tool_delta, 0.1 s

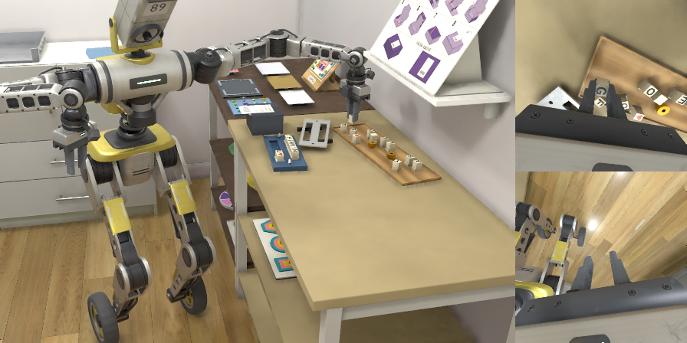R -473 689 1419, -11 99 7, -49 0 -87, 30. L 339 737 1946, 0 100 0, 51 0 -86, 19. Base. Camera 792, 0 44 90, 100 -1 0

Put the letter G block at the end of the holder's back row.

R500500500 L467512483500500487491 B500500500
